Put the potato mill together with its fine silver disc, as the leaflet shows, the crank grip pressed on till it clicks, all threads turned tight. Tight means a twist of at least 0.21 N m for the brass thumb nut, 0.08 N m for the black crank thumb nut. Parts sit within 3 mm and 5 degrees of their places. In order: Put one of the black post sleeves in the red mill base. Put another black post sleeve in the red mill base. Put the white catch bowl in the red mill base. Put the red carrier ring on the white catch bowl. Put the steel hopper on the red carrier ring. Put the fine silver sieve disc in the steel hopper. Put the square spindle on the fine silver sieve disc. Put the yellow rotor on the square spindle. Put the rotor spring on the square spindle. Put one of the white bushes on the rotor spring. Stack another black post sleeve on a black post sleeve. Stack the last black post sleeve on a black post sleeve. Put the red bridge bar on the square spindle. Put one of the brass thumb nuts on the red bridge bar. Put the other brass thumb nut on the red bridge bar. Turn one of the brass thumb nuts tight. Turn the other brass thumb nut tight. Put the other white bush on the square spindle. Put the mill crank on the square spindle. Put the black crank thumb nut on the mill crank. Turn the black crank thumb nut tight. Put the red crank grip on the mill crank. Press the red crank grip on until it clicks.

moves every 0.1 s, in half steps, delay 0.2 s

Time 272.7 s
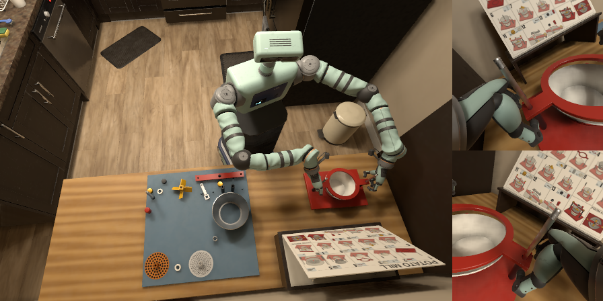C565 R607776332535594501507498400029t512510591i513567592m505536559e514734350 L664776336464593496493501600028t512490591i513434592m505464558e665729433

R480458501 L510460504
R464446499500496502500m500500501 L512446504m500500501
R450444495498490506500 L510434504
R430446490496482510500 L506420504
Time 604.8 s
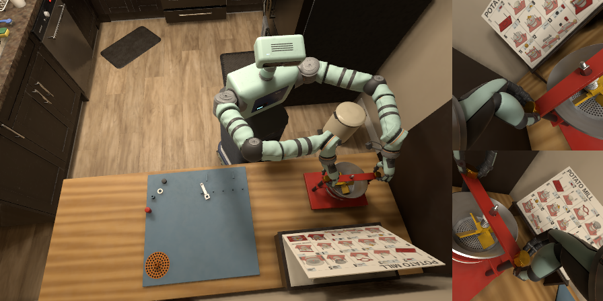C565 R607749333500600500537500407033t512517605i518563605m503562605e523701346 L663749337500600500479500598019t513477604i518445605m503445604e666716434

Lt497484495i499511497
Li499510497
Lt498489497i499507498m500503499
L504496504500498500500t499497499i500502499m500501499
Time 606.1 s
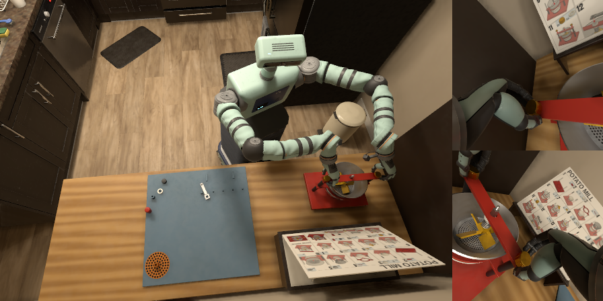C565 R607749333500600500537500407033t512517605i518563605m503562605e523701346 L664749338499600500417499555032t513484605i518439605m503439605e658708423

L496494500500394498500
L496496500502406498500
L494494500502444498500
L494494504500482498500
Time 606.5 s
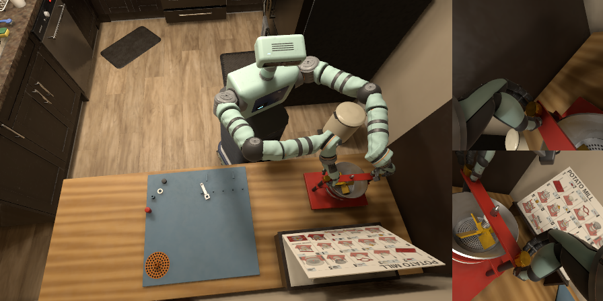C565 R607749333500600500537500407033t512517605i518563605m503562605e523701346 L664749338499600500402499480034t512484605i518438605m503438605e641705407

hold
hold
hold
hold
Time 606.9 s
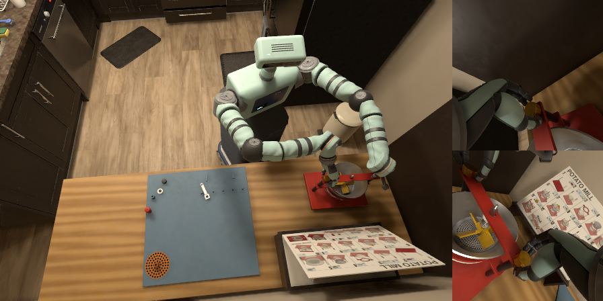C565 R607749333500600500537500407033t512517605i518563605m503562605e523701346 L664749338500600500407500464033t513484605i518438605m503438605e638705405

L496498500
L494496500
hold
hold
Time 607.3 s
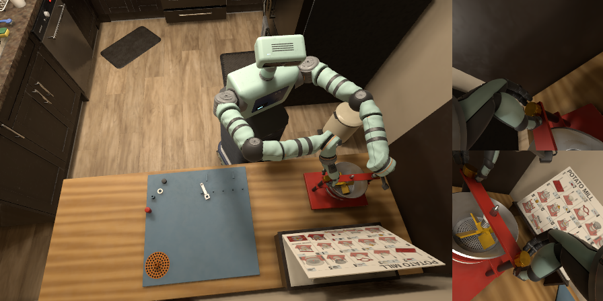C565 R607749333500600500537500407033t512517605i518563605m503562605e523701346 L664749337500600500406500465033t513484605i518438605m503438605e638705405

hold
Lt500494500i500505500m500505500
hold
L498498504500502500500i500505500m500505500
L498498504500504500500t500496499i499503499m500501499
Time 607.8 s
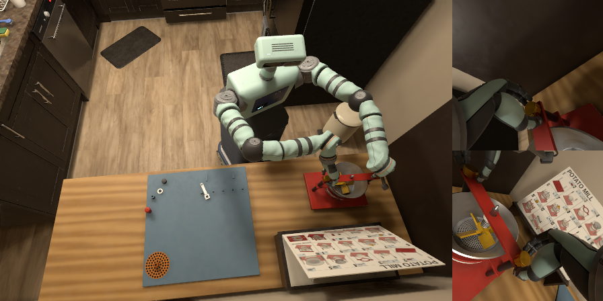C565 R607749333500600500537500407033t512517605i518563605m503562605e523701346 L663749337500600500406500465028t513481605i518440605m503440605e638705405

L498496504500506500500t502481494i499511496m501505498
L498496504500510500500t503473490i499517494m501508497
L498496504500524500500t502479493i499514496m500506498
L500496506500538500500t502475490i499516494m500507497
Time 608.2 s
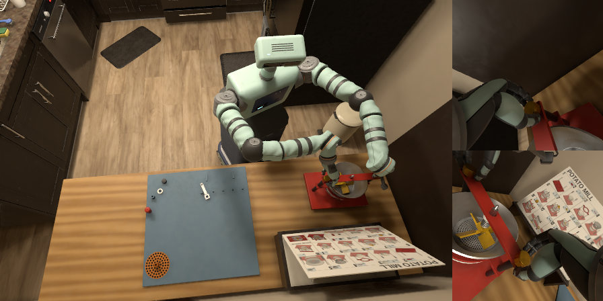C565 R607749333500600500537500407033t512517605i518563605m503562605e523701346 L663749337500600500405500470020t513477604i518444605m504444604e639705406

L500496506500544500500t502472488i499518493m500508497
L500496504500544500500t502470486i500520492
L500496504500546500500t502467485i500523491m501511497
L500496504498546500500t502466483m501511496
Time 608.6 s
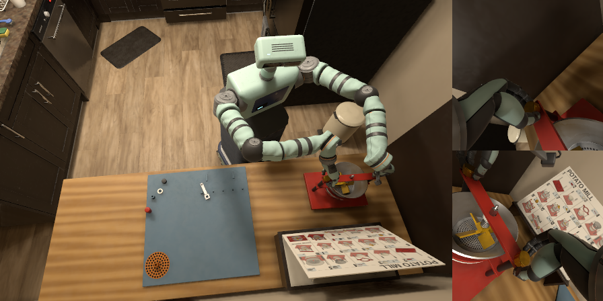C565 R607749333500600500537500407033t512517605i518563605m503562605e523701346 L663749337500600500400500496018t515476604i517445605m503445604e648704413

L502496504498546500500t501469485i497520492
L502496504500542500500t500474489i495513495m500508497
L502496504500526500500t499481494i495509497m500505498
Lt498487496i497506498m500503499
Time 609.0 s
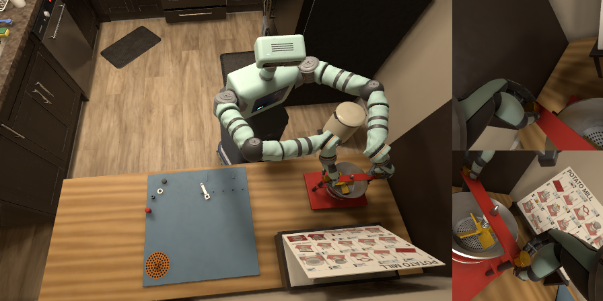C565 R607749333500600500537500407033t512517605i518563605m503562605e523701346 L663749337500600500405501530017t514476604i521447605m504445605e655706420

Lt498491497i498505498m501502499
Lt498493498i499503499
Lt498495499i500502500m500501500
L502496506500498500500t499498500i500501500
L502496506500494500500t500499500i501500500m499500500
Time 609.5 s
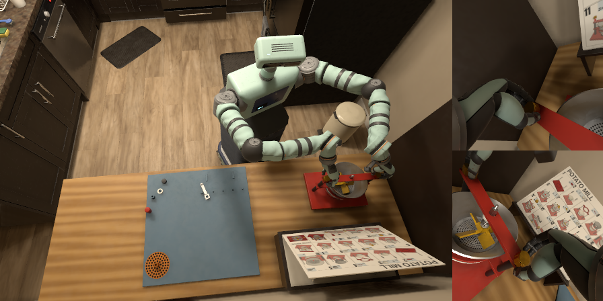C565 R607749333500600500537500407033t512517605i518563605m503562605e523701346 L663749337500600500407500537020t514478604i518445605m504444605e656706421

L502498504500484500500t500501500i500499500m500499500
L500498504500472500500i500498500m500498500
L498496504502450500500t499501500i499497500m500497500
L498498502502430500500t499505499i499494500m500494500
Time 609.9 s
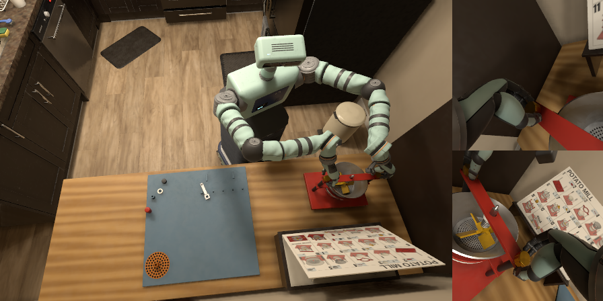C565 R607749333500600500537500407033t512517605i518563605m503562605e523701346 L664749338500600500402500521024t515480605i519443605m503443605e654706418

L496496500500422500500t498505499m500496500
L496496502500426498500i500497500m500497500
L496496504500454498500t499501500i500499500
L496496504498484498500
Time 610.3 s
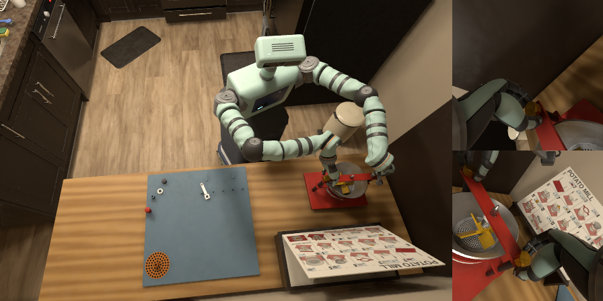C565 R607749333500600500537500407033t512517605i518563605m503562605e523701346 L664749337499600500404500471034t513484604i518438605m503438605e640705406

hold
hold
L498496504
hold
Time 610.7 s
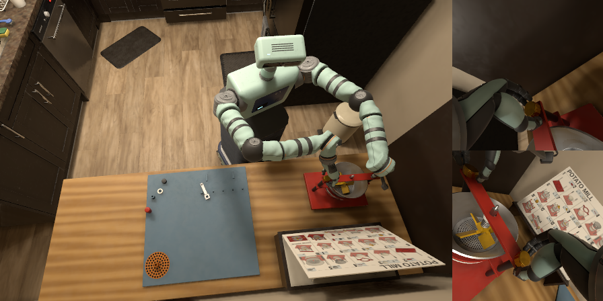C565 R607749333500600500537500407033t512517605i518563605m503562605e523701346 L664749337500600500406500465034t513484604i518438605m503438605e638705405

Lt500495500i500505500m500504500
hold
L498498504500502500500i500505500m500504500
Lt500496500i500504500m500504500
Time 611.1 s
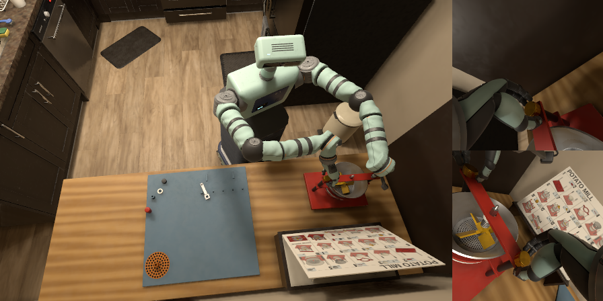C565 R607749333500600500537500407033t512517605i518563605m503562605e523701346 L663749337500600500406500465026t513481604i518442605m503441605e638705405

L498496504500504500500
L498496504500508500500t501485496i499510497m501504499
L498496504500518500500t502474490i499517493m501507497
L498496504500532500500t502473490i499518493m501507497
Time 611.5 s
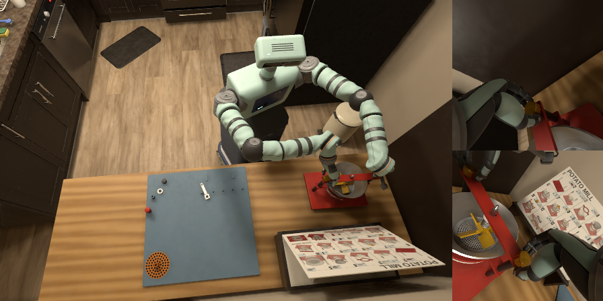C565 R607749333500600500537500407033t512517605i518563605m503562605e523701346 L663749337500600500405500470021t514478604i518444605m503445605e639705406

L500496504500542500500t502472488i499519492m500508496
L500496504500544500500t502469486i499522491m500509496
L500496504500544500500
L500496504500546500500
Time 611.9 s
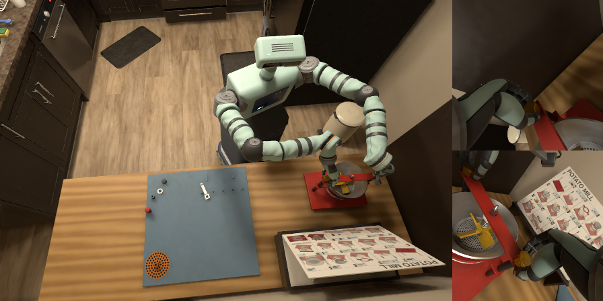C565 R607749333500600500537500407033t512517605i518563605m503562605e523701346 L663749337500600500400500500018t515476604i515445605m503446604e647704412

L500496506500546500500t500471487i502521491m501507497
L500496506500544502500t498475489i503518493m501506498
L500496504500534502500t496478491i503517494m501505498
L500494504500516500500t495480493i502515495m501504499
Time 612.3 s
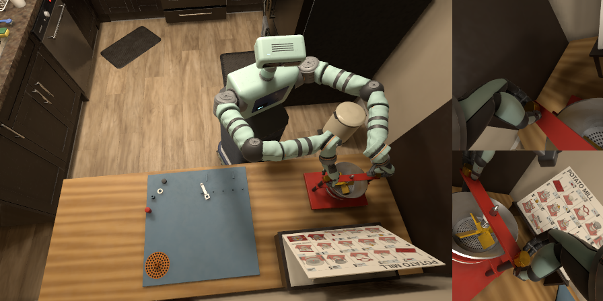C565 R607749333500600500537500407033t512517605i518563605m503562605e523701346 L663749337500600500405500530018t517476604i515445605m503446604e655706419

Lt495481493i500514495m500503499
Lt495482494i499513496m500503499
Lt496483494i499511496
L502496504500510500500t496484495
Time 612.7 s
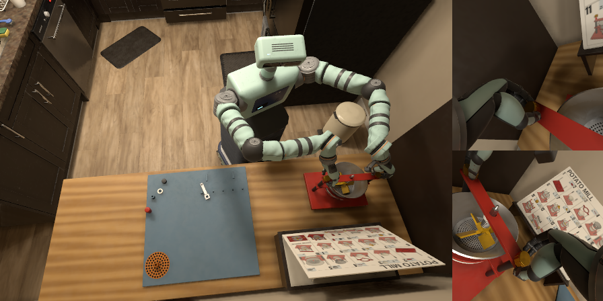C565 R607749333500600500537500407033t512517605i518563605m503562605e523701346 L663749337500600500407500537019t515477604i518445605m503445604e656707420

L502496504500528500500t496482494i500513496
L502496504500538500500t497480493m501504498e519508525
L502496504498542500500t497479492i499514495m501505498
L502496504500544500500
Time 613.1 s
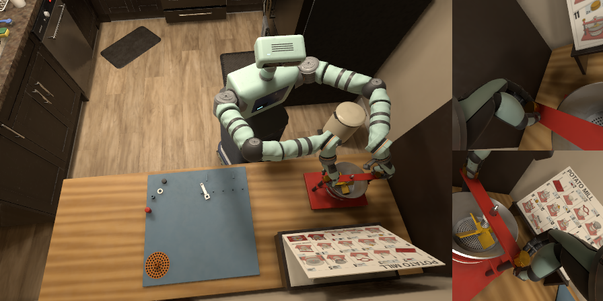C565 R607749333500600500537500407033t512517605i518563605m503562605e523702346 L663749337500600500417500556019t514477604i519445605m503445604e659707424

L502496504500544500500
L502496504500534500500
Lt496478492i500515495
Lt495478492
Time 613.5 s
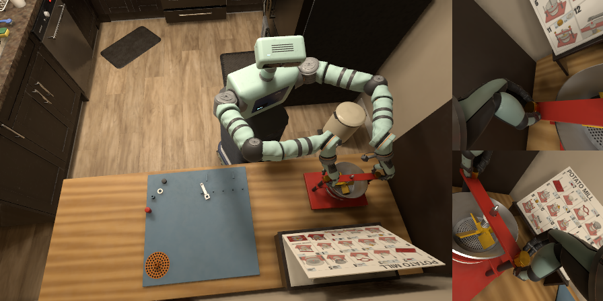C565 R607749333500600500537500407033t512517605i518563605m503562605e523702346 L663749337501600500435500576019t515477604i518445605m504446604e663710429

hold
Li498514495m500504499
L500496502500514502500t497480493m500503499
L500496502500536500500i499513496
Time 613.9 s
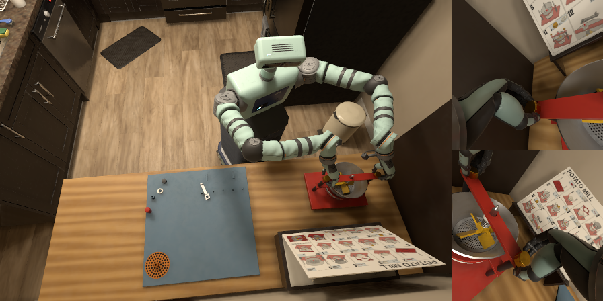C565 R607749333500600500537500407033t512517605i518563605m503562605e523702346 L663749338500600500435500576019t512477604i519445605m504446604e663710429

L500496502500550500500t498482494
L500496502500556502500
L498496500500556500500m500502499
L496496500498556500500t498484495m500501500
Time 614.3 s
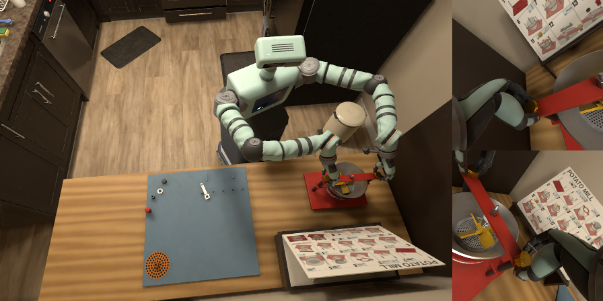C565 R607749333500600500537500407033t512517605i518563605m503562605e523702346 L664749338500600500468500595019t513477604i518444605m504447604e666714433

L496496500498544500500t496484495i499513496m500499500
L496496500500522500500t495485495i499513496
Li499511496
Lm500503499
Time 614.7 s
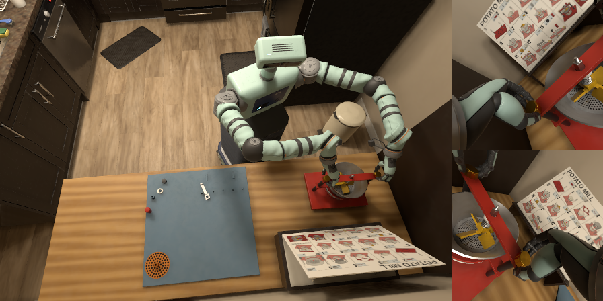C565 R607749333500600500537500407033t512517605i518563605m503562605e523702346 L663749337500600500492500600020t514478604i519445605m503445604e667718433

Lt497480493i499512496m500505499
L502498502500512500500t498476491i498515495m500506498
L502498502500534500500t498475490i498516494
L502498500500550500500i499515494m501505498
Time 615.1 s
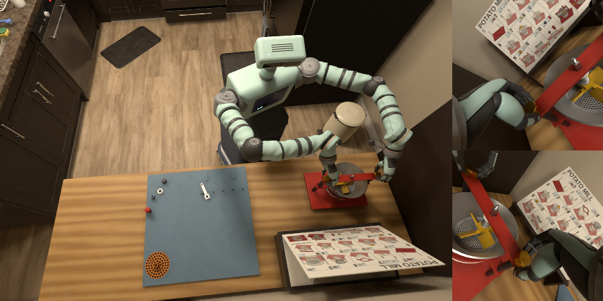C565 R607749333500600500537500407033t512517605i518563605m503562605e523702346 L663749337500600500500500600019t514477604i518445605m503445604e667718433

L502496500500554498500t496478491
L502498500500554498500t494479492i500514495m501503499
L500498500502556500500t491481493
L500496500502544500500i499513495
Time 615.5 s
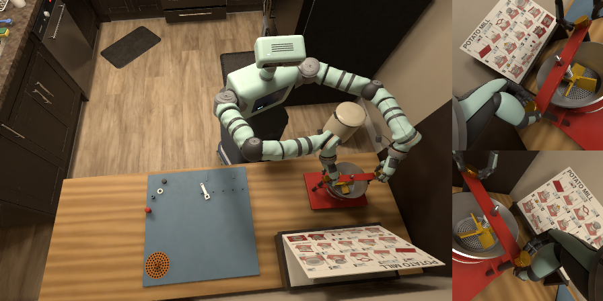C565 R607749333500600500537500407033t512517605i518563605m503562605e523702346 L663749337500600500539500592018t520476603i518445605m503446604e665722429

L500496500500522500500t488482493i499513496
Lt487482493m500502499
hold
Lt486482493
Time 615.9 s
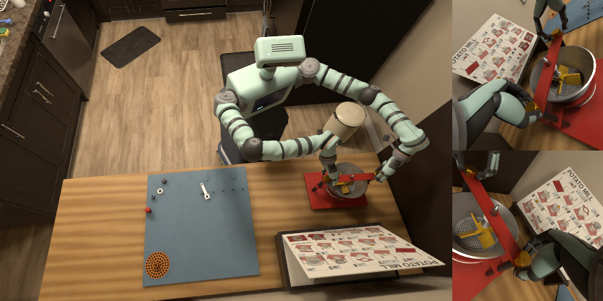C565 R607749333500600500537500407033t512517605i518563605m503562605e523702346 L663749337499600499552501585018t519476604i518445605m503446604e662723425

L502498500500512498500t487483494i500512496
L502498500500530498500
L500496500502542498500
L500498500502546498500
L498498500502536500500
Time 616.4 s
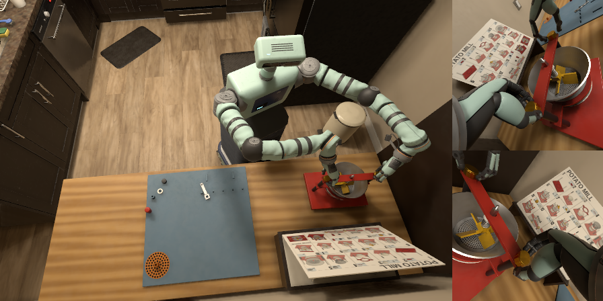C565 R607749333500600500537500407033t512517605i518563605m503562605e523702346 L664749337500600500567501574019t513477604i519444605m503446604e658722420

L496496502t494481493i498515495
L494496506500504498500t502486496i497518495m501503500
Lt504484495i497518494m501503500
Lt506483495i498518494
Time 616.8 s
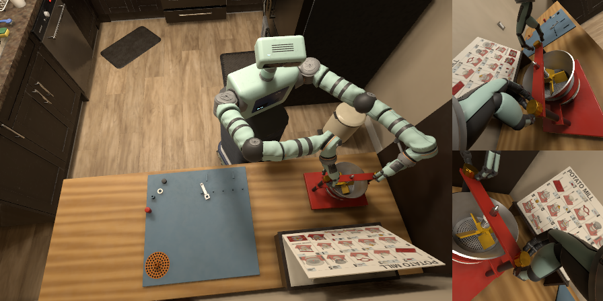C565 R607749333500600500537500407033t512517605i518563605m503562605e523702346 L664749337499600500578501563015t504473602i520444605m503448603e653720413

Lt506486497i499514496m500502500
Lt503493499i499507498m500501500
L496498506502498498500t499500500i499500500m500499500
L496498506502490498500t499501500i499499500
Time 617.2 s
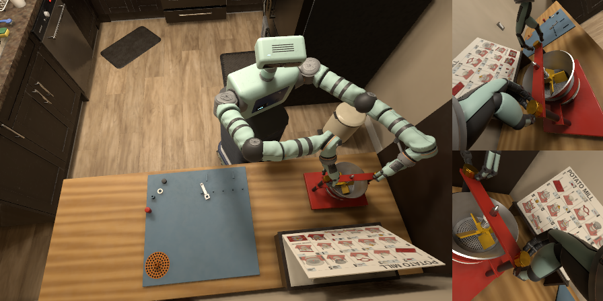C565 R607749333500600500537500407033t512517605i518563605m503562605e523702346 L664749337499600500578501563015t505474603i519444606m504448604e653720414

L496498506500480500500i500499500m500498500
L498498506500464500500t500502500i500498500m500497500e533510541
L498498506500442500500t501503500i500497500m500497500
L496496504500428500500t504507500i499494499m500492500
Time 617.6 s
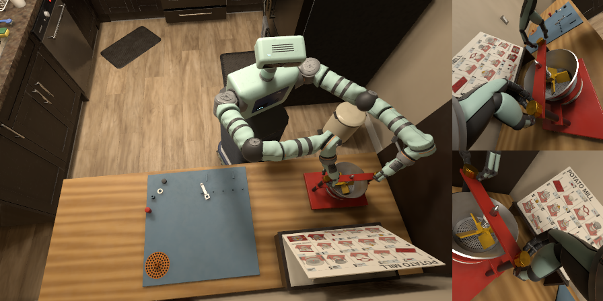C565 R607749333500600500537500407033t512517605i518563605m503562605e523702346 L664749337500600500567500575019t504476603i519442606m504446604e658722419

L496496502500424500500t506506501i499496500m500493501
L496496502498424500500t506505501i499498500
L494498500498424500500t505503501
L496498500498440500500m500499500
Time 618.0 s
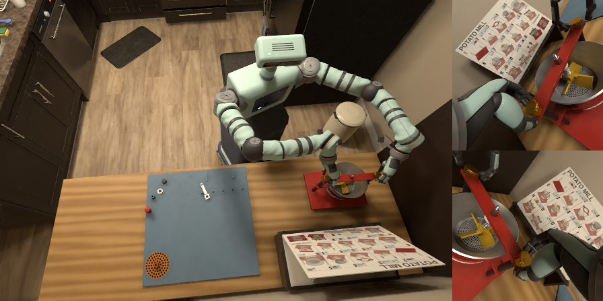C565 R607749333500600500537500407033t512517605i518563605m503562605e523701346 L664749337500600500516500599032t509482604i518437606m504439605e666720431

L496496502500472500500e498484500
Lt501500500
L498496502500500500500
Lt501500500
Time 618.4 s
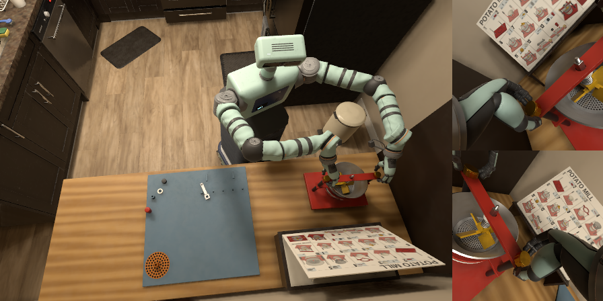C565 R607749333500600500537500407033t512517605i518563605m503562605e523702346 L664749337500600500489500599033t512484604i518437606m504438605e666716433

Lt501495500i500506500m500505500
hold
L496496502500502500500i500506500
Lt500496500i500504500m500504500
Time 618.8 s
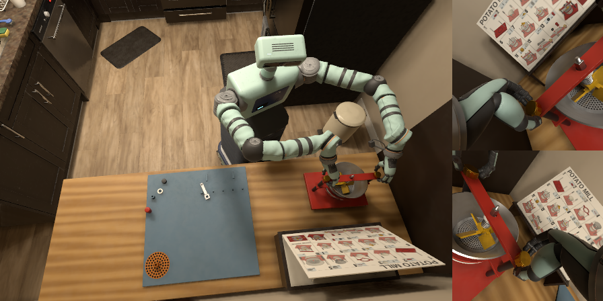C565 R607749333500600500537500407033t512517605i518563605m503562605e523701346 L664749337500600500489500599027t513481604i518441606m504441605e666716433

L496496500500504500500t501488497i500509498m500503499
L496496500500508500500t503471488i499520492m500509496
L496496502500518500500t506458476i499529485m500513494
L496496500500534500500t505461479i499527487m500510496
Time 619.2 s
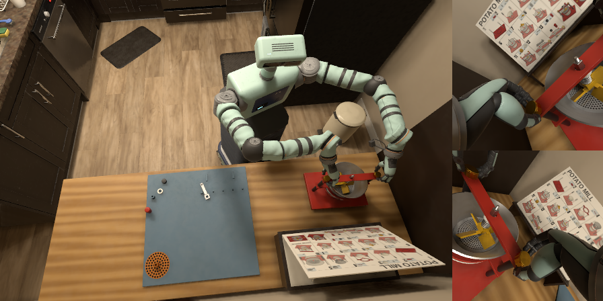C565 R607749333500600500537500407033t512517605i518563605m503562605e523701346 L664749337500600500495500600019t514477604i517444605m504447603e666716433

L496494500500546500500i499529486m501510496
L494494500500550500500t500466483i500526489m501507498
L492494500500550500500t496472488i500522492m501504499
L490494500500550500500t492478492i499517494m501500500
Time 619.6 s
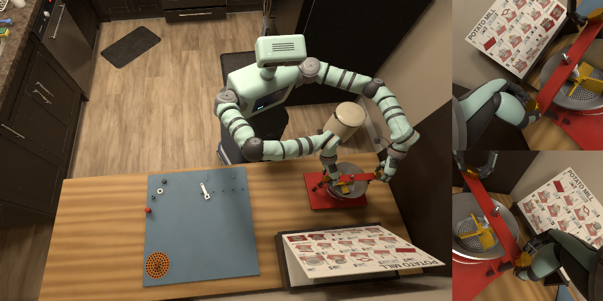C565 R608749333500600500537500407033t512517605i518563605m503562605e523702346 L664749337500600500523500597017t520476604i518444605m503450603e665720431

L490496502498540500500t489485495i500513496m501497501
Lt487490497i500511497m501496501
L490494502500506500500t489493498i500509498m501495502
Lt497496499i500507499
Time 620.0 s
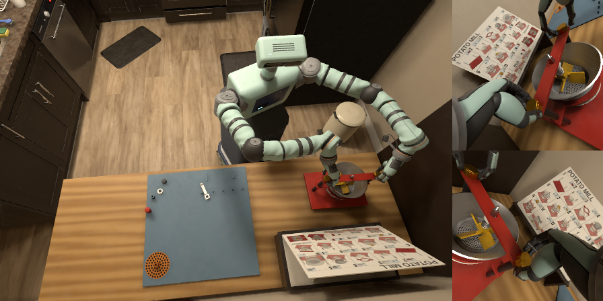C565 R607749333500600500537500407033t512517605i518563605m503562605e523701346 L664749337500600499547501588019t512477604i518444605m504447604e663722427

Lt500493499i500508498m500500501
Rt500505500i500496500m500495500 Lt502488497i500510497m500503499
Lt502488497i500508497
Rt500505500 L496496502i500509498
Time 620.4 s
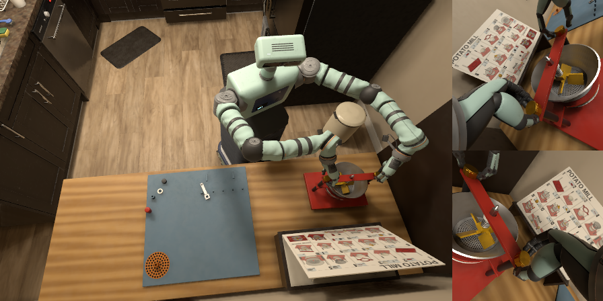C565 R607749333500600500537500407032t512517605i518562605m503561605e523701346 L664749337500600500548500588020t510478604i518445605m504446605e663722426

R496496502500502500500t500504500i500496500m500496500 Lt501490498i499508498
R496496502500504500500 Lt501487497i499510497m500502499
R496498500500508500500t500501500i500501500m500499500 Lt502488497i499510497
R496498502500512500500t502518494i499490497m500495498 L496496502500506500500t502489498i500509498m500501500
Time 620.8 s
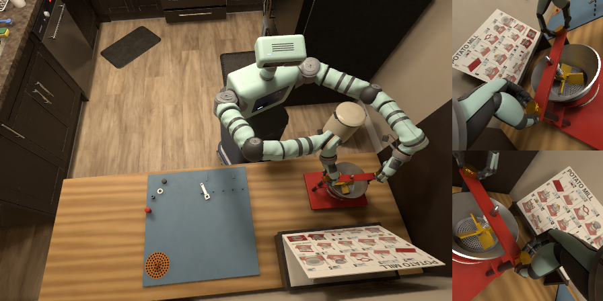C565 R607749333500600500536500407023t512522605i518558605m503557605e524701346 L664749337500600500548500588019t511478604i518445605m504447604e663722426

R496496502500518500500t504534484i499479492m500489495 L496496502500516500500t502490498i500508498
R496496502500522500500t506539478i499474489m501486493 L496496502500520500500t502491498i500507498
R496496500500524500500t506536480m501486494 L496496502500522498500t501493498i499507498m499500500
R496496500500518498500t506535481i499476490 L496496502500518498500t500495499i499506499m500499500
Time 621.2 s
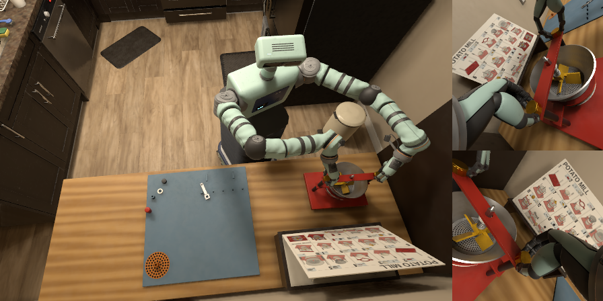C565 R608749333500600500522500402019t511525604i517557605m503556605e527699348 L664749337499600500558501582019t513478605i518444606m504447605e661722424

Rt506533483i501477491m500487495 Lt499496499i500506499
Rt506530487i502480493m500489496
Rt505525490i501484495m500491497 Lt498495499
Rt503519494i498488497m501496499 Li500505499
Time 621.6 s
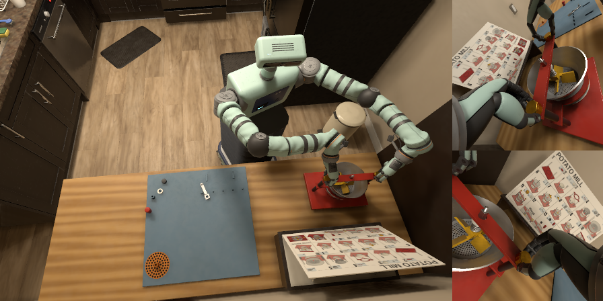C565 R607749333500600500516500401018t512525604i519557605m503553604e528698350 L664749337500600500562500578021t513479605i518444606m504446605e660722421

Rt502514496i500491498m501498500
Rt502510498i500493499m501499500
R498496502500500500500t502508498i500495499m501500500 L498496504
Rt502506498i500496499
Rt502506499
Rt502509498i500494499 Lt499496499
Rt503515496i499491498m500497499
R500496502500502500500t503522493i499486496m500494498 L498496502500502500500t499497499i500504498
R500498502500510500500t503520493i499487496m500495498 L498496502500512500500t499496499
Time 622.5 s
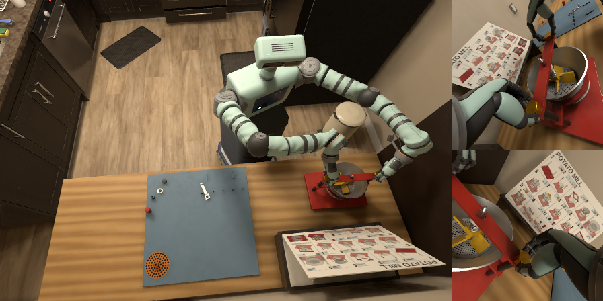C565 R607749333500600500516500401020t512524604i518558605m504555605e528698350 L664749337500600500562500578021t513479605i518444606m504446605e660722422

R500498502500518500500t503519494m500495498 L498496504500520500500t499493499i500506499m500501500
R500496502500522500500t503516495i499490497 L496496504500522500500t500490498i499509498m500502500
R498496502500522500500t504514496i499491498m500496499 L496496504500520500500t501483495i499514496m500505498
Rt505513497i499492498m500497499 L496496504500514500500t501481494i499516495
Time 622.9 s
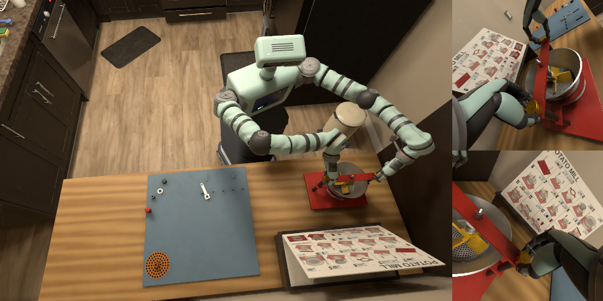C565 R607749333500600500502500400019t510524604i518557605m503554605e531697352 L664749337500600500572500569020t513478605i518443606m504447605e657721418

R496496502500504500500t506511497i500493498 Lt499486496i500513496m500503499
Rt506509498i500494499m500497499 Lt498490497i500510497m500501500
Rt506508498i500495499m500498499 L496496504t497492498i500509498m500500501
Rt506507498i499496499 Lt497494499i500508498m500499500
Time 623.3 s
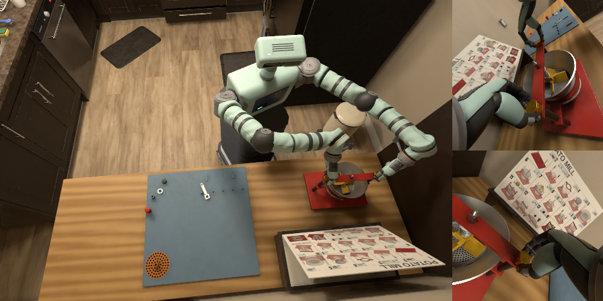C565 R607749333500600500498500400019t510524604i518557605m503554605e532696353 L664749337499600500575501566020t514478604i517443606m503447605e655720415

Rt505506499i499496499m500499500 Lt497495499i500507498
Rt505507499 Lt497496499
Rt505511497i499493498m500498499 Li500506499
R498498500t505513497i499491498m500496499 Lt497494499i500507499
Rt504512497i499492498m500497499 L496496506t497491498i500510498m500501500
Rt504511497 Lt498490498i500510497
Rt504510498i500494499m500499500 Lt498492498i500509498
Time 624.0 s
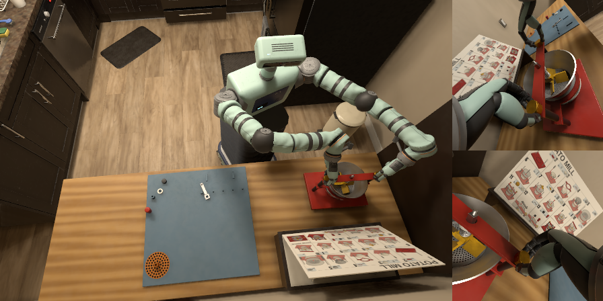C565 R607749333500600500498500400019t512524605i518557605m503554605e532696353 L664748337500600500575500566021t513478605i517443606m503446605e655720415

R496496500t504508498i500495499 Lt498494499i500507498
Ri500496499 Lt498495499m501500500
Rt505514496i499492498m501497499 Lt498489497i500511497m500502499
Rt505524491i499485495m501494497 Lt500479493i500518494m500505498
Rt506530487i499481493m501492496 Lt501470488i499524491m500508497
hold
Rt506530487i499481493m500492497 Li499524490m501507497
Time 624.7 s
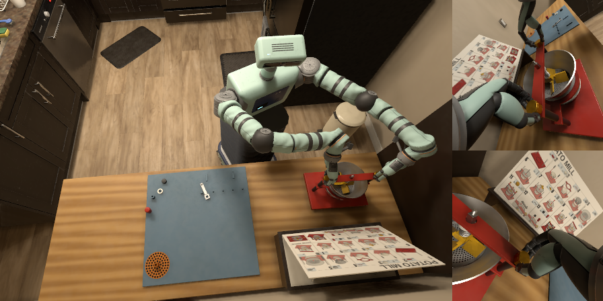C565 R607749333500600500498500400018t512524604i518556605m504553605e532696353 L664749337500600500575500566019t513477604i517443606m503448604e655720415

hold
hold
Rt503516495i499490497m500496498 Lt500485495i504513496m500504498
Rt501500500i501500500m501500500 Lt500499500i501500500m500500501
Rt500499500i500501500m501501500 Lt500501500i500499500m500499500
